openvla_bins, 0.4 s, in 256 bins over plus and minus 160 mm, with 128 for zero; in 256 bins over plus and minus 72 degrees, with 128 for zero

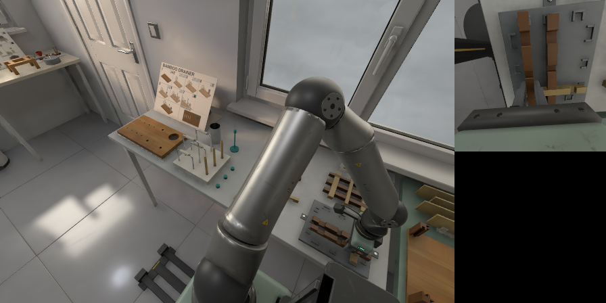R 399 309 654, 0 71 70, 56 -58 59, 15. Base. Camera 729, 0 -71 -70

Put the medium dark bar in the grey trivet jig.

128 129 129 128 128 128 0 128 128 128
